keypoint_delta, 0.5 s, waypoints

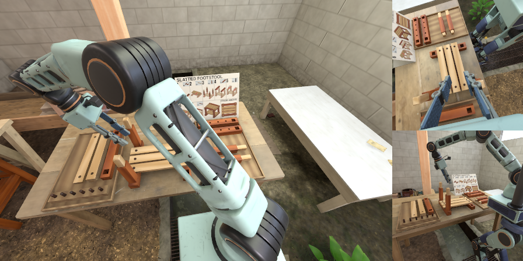R -285 446 359, 43 90 5, 15 -1 -99, 40. Base. Camera 1458, 0 75 66, 100 0 0

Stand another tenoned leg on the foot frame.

R730503591394524484394524484 B500500500
